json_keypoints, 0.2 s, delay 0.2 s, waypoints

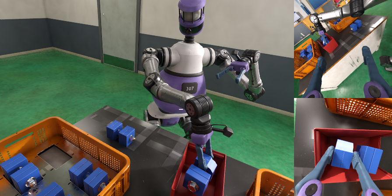R 741 -212 135, 27 21 -94, 62 -78 0, 47. L 397 71 303, 34 -82 -46, -94 -30 -17, 100. Camera 1124 -555 622, -85 23 -48, 23 97 6
{"right": {"points": [708.5, -236.9, 247.7, 720.1, -185.6, 134.8, 761.8, -237.9, 135.1]}, "left": {"points": [356.3, 170.0, 357.6, 340.9, 53.7, 292.4, 453.7, 89.2, 313.2]}}

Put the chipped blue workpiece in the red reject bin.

{"right": {"points": [710.0, -236.1, 196.3, 723.6, -188.4, 83.4, 759.0, -233.1, 83.2]}, "left": {"points": [355.7, 170.4, 357.8, 340.5, 54.1, 292.7, 453.2, 89.6, 313.5]}}
